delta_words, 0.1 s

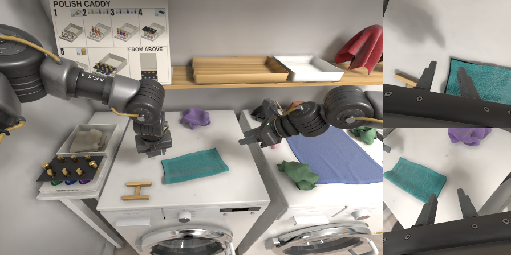R 197 420 419, -56 73 39, 58 0 81, 40. L -133 474 393, -10 96 28, 96 2 27, 42. Base. Head -3 41. Camera 558, 0 66 75, 100 0 0

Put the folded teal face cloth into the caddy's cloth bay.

R right 0 L right 29 down 11 near 15 tipright 1 E500500
